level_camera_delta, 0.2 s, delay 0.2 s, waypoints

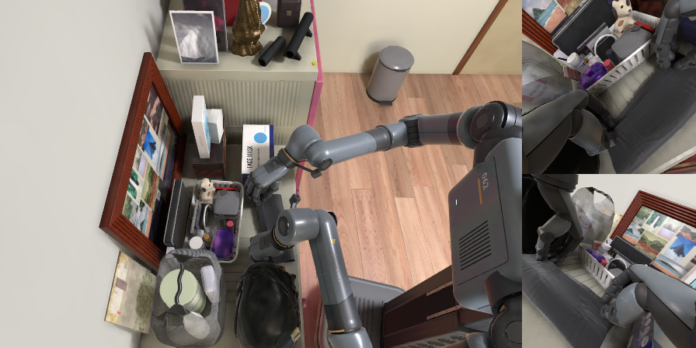R 14 922 464, -19 95 -26, -89 -28 -37, 4, tips 17 37 123, 24 57 124, 6 57 124, -14 58 121. L 41 928 300, 27 96 -4, 96 -27 4, 10, tips 17 -35 123, 25 -60 124, 6 -63 124, -13 -57 121. Camera 2058, 1 86 51, 100 -2 0

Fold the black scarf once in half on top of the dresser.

R501500500500500500501t499500501i500501500m500500501r500499500 L500485500500500500501t500500500i500500499m500500500r500500500
